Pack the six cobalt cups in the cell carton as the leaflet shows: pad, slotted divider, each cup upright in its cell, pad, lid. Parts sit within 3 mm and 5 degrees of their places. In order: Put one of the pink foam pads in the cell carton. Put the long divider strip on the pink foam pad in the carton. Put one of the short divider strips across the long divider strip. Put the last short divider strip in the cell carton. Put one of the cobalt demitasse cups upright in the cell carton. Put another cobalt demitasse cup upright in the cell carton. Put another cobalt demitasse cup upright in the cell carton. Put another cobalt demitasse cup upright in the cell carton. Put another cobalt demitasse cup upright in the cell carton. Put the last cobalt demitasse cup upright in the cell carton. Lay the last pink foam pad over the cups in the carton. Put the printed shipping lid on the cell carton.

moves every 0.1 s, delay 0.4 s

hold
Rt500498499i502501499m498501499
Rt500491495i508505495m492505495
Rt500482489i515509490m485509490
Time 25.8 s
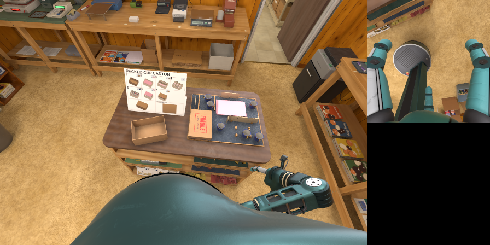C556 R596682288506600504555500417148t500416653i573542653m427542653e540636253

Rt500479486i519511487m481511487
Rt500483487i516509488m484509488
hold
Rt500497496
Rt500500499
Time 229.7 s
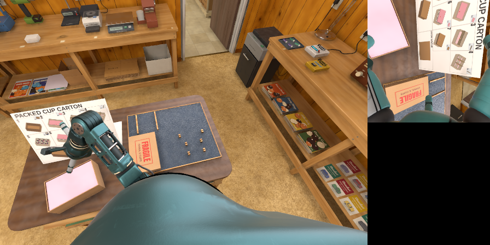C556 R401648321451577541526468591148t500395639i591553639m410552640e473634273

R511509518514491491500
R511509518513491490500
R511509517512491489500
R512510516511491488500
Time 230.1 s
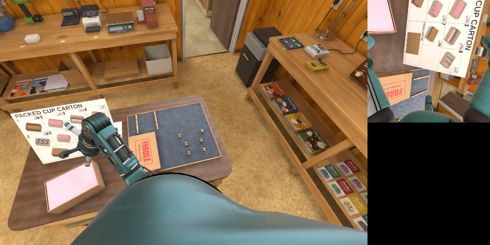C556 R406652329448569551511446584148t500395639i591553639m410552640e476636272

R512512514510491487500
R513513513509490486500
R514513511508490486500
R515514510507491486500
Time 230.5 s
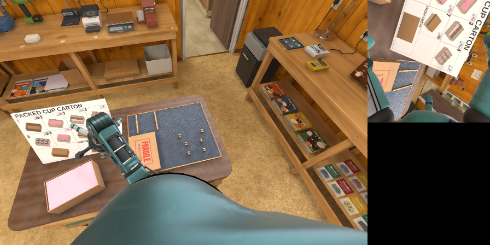C556 R411656338450566557490431572148t500395639i591553639m410552640e477636273

R516515508506491485500
R517516506505491484500
R518517504503491484500
R520518502502491484500
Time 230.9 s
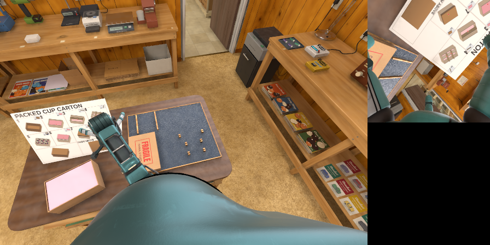C556 R416661343454567558469426560148t500395639i591553639m410552640e477635273

R521519501501491484500
R522520500501491483500
R522521501501491483500
R522521500501491484500
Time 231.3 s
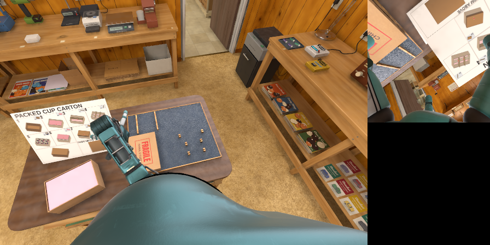C556 R424668346461572558445431547148t500395639i591553639m410552640e477636273

R523521500501491484500
R524522500501491484500
R521519500500492486500
R516514500500494490500
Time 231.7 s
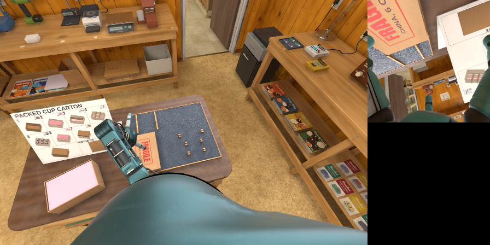C556 R434677346472579554423447537148t500395639i591553639m410552640e478636272

R509508500500497494500
hold
hold
hold
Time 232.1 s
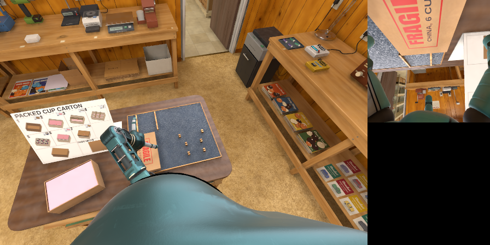C556 R445687347484584552408469523148t500395639i591553639m410552640e480638270

hold
R500509500
R499517500501500500500
R500519499
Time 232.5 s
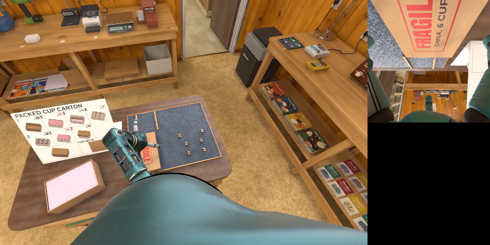C556 R447689347488585551406474520148t500395639i591553639m410552640e480638270

R500515499
R500513500
R500511500
R500507500
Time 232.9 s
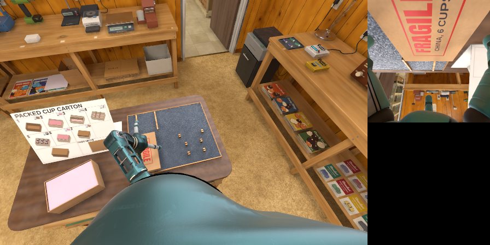C556 R447693347488585552406474520148t500395639i591553639m410552640e480638270

hold
hold
hold
Rt500511508i493496506
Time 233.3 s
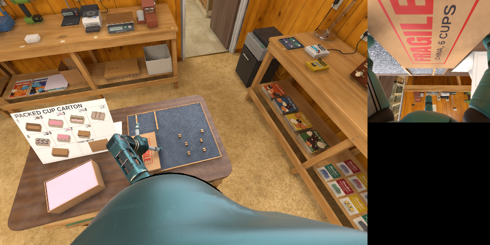C556 R447699347488584552406474520148t500395639i591553639m410552640e480638270

Rt500512509
Ri492496507
Rt500507504i492495506
Rt500504502i491495506
Rt500504502i489494507
hold
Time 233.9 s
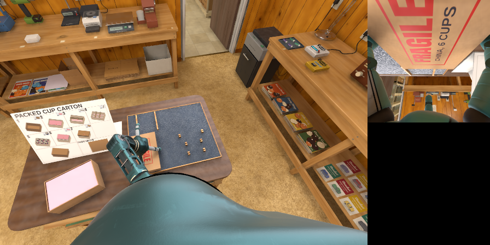C556 R447699346488584552406474520148t500400642i589551642m410552640e480638270

Ri491495506
Rt500505503i492495505
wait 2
R500487499500500500500
R498473495500498500500
R494468482500492500500
R490470468499485499500
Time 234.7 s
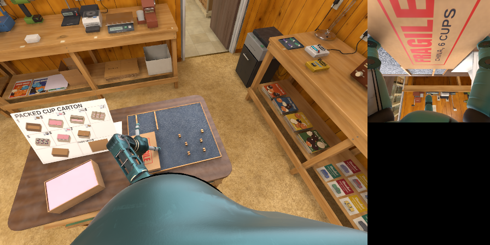C556 R447699347487585552406473520148t500403646i585549646m410552640e480638270

R488473462500482499500
R486478463501481499500
R485481466502481499500
R484483469503481500500
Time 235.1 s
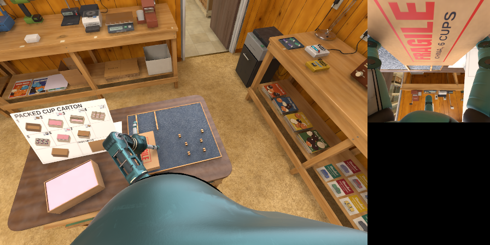C556 R446690343484585551405473515148t500403646i585549646m410552640e482639266

R483486473504481500500
R481488475506482500500
R479489477507482500500
R478490479507482500500
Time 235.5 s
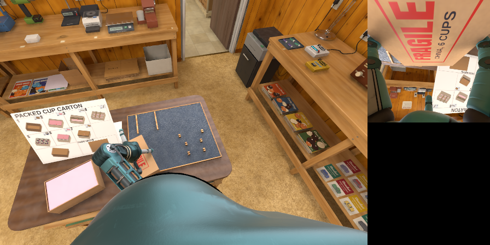C556 R440680327472585546404475488148t500403646i585549646m410552640e487643257

R476492481507482499500
R475492483507483499500
R474494483506483497500
R473494483504482496500
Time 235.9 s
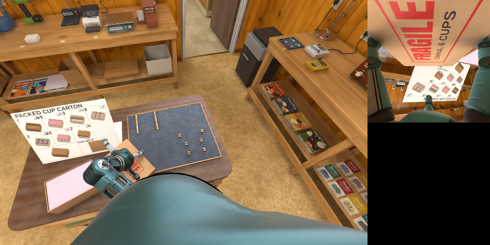C556 R431674316460581543411478460148t500403646i585549646m410552640e491644250

R471495484502482495500
R470496485500482494500
R469497486498482493500
R468498488497482493500
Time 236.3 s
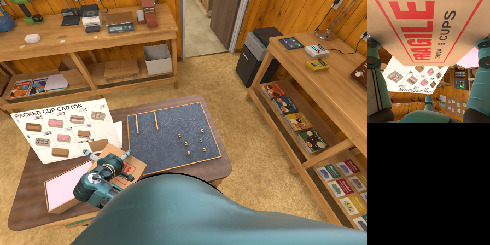C556 R420670308452578540424486436148t500403646i585549646m410552640e492644248

R467499488497482494500
R466500488496482495500
R465502489494482496500
R464504491493483496500
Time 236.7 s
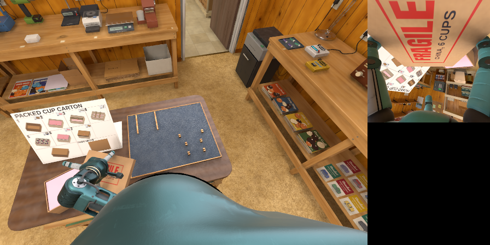C556 R407669300450582527444492418148t500403646i585549646m410552640e484643249

R462505491493483497500
R460506491492483498500
R458507491491483499500
R459508491491484500500
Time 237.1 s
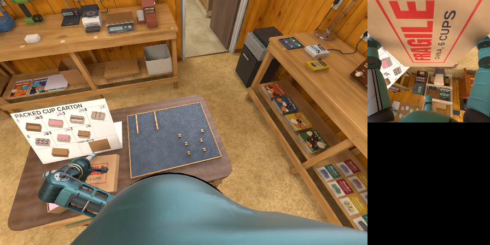C556 R394669295452587511464492407148t500403646i585549646m410552640e473639253

R465507493493487500500
R473505495495490500500
R485503497497494501500
hold
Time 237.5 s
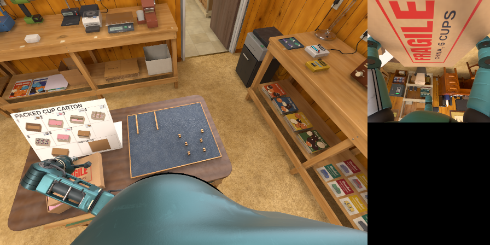C556 R375672290457589485492480402148t500403646i585549646m410552640e459631259

hold
R501499500500501500500
hold
R500501500
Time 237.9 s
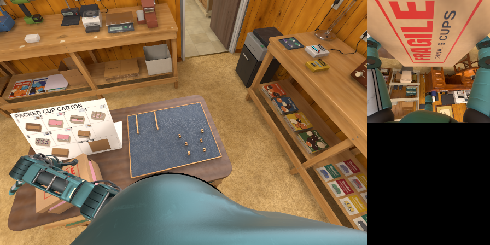C556 R363675287461587471507472404148t500403646i585549646m410552640e449623263

R503506501499500503500
R506510502497500505500
R506511501
R503509501
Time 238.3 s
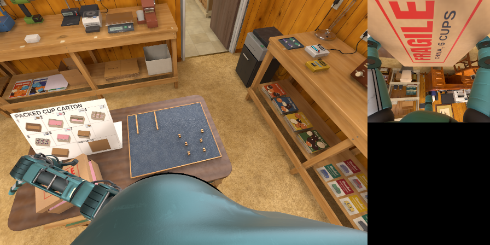C556 R363675287460587471507472404148t500403646i585549646m410552640e449623263

R502507500
R502504500500500501500
R502503499
R503503499500500501500
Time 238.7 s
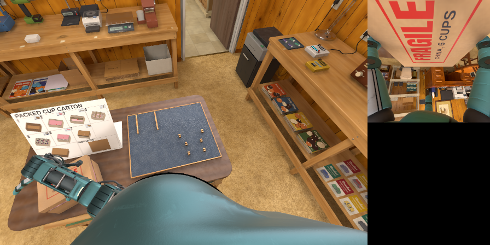C556 R364678287456584469508469405148t500403646i585549646m410552640e452626263

R503503499500500502500
R502503500500500502500
R502503500500500502500
R502503500501500502500
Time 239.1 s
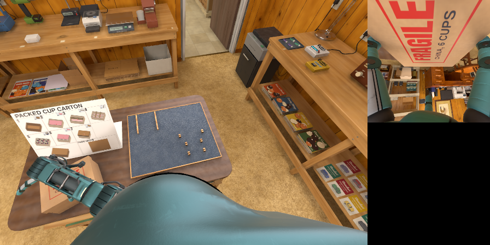C556 R366680287456584469509469405148t500403646i585549646m410552640e454627263

R501503500501500503500
R501504500
R501506500500501501500
R500508500
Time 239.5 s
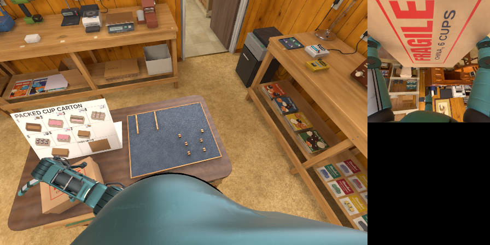C556 R366682287454583469510470405148t500403646i585549646m410552640e456629263

R499509500
R499508500
R500504500
hold
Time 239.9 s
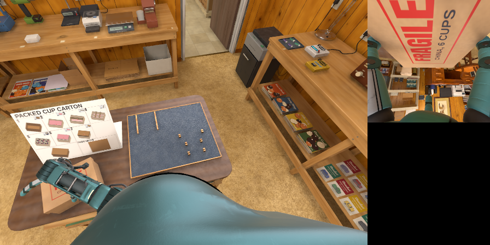C556 R366683287451582469511471405148t500403646i585549646m410552640e457630262

hold
hold
Rt500489492i508505494m501500500
Rt500488492i512507490
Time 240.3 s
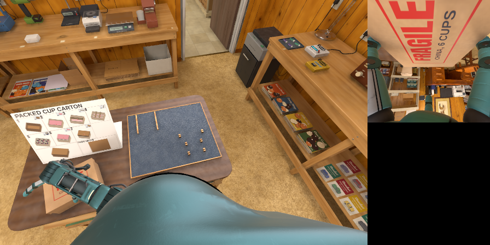C556 R366687287451582470510471405148t500403646i585549646m410552640e457630262

Ri513508489
R500500500i506504495m499501500
Ri499499501
Ri495497504
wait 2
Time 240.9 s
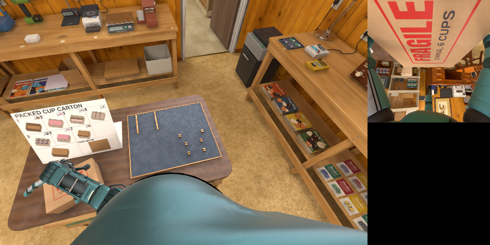C556 R366687287451582470510471405148t500392639i594554639m411551640e457630262

hold
R500489500
R501477500
R506470498502500501500
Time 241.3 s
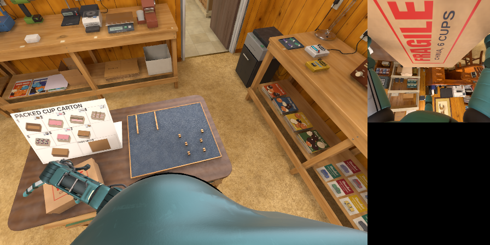C556 R366687287451582470510471405148t500391638i592553640m410552640e457630262

R512468496504501502500
R521469492507502503500
R530471489510503504500
R534472487511504505500
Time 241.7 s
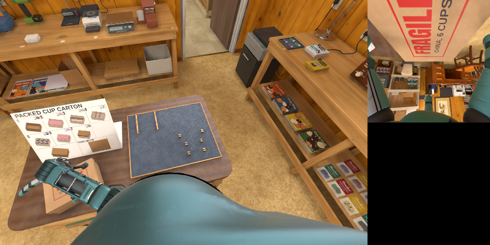C556 R367680287450582470510471405148t500391638i592553641m410552640e458630262

R533473487511504505500
R528478490510503503500
R521484493507502502500
R511492496503501501500
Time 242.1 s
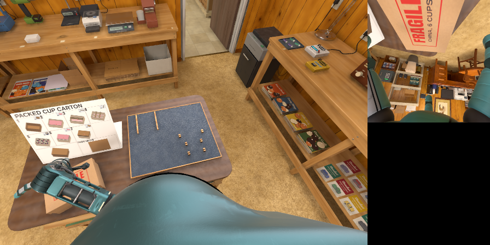C556 R377667284445582483507484402148t500391638i592553641m410552640e467636256

R503498499501500501500
hold
hold
hold
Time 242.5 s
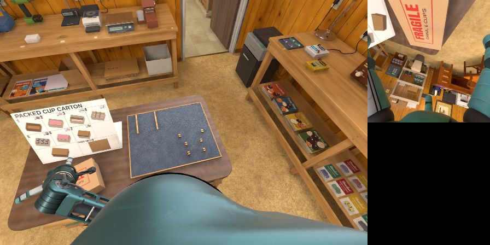C556 R387658280441580496503497400148t500391638i592553641m410552640e478642250

hold
hold
hold
hold
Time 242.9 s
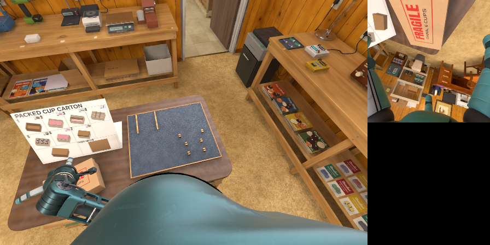C556 R388658280440580496504497400148t500391638i592553641m410552640e480642249

hold
hold
hold
hold
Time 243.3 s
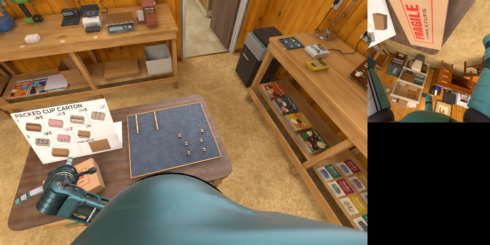C556 R388658280440580496504497400148t500391638i592553641m410552640e479642249

hold
hold
hold
hold
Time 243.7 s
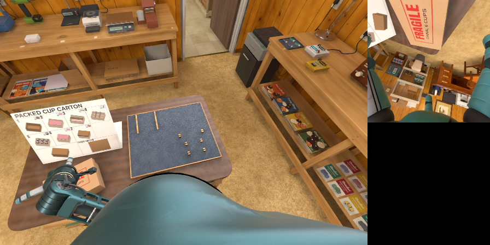C556 R388658280440580496504497400148t500391638i592553641m410552640e479642249

done
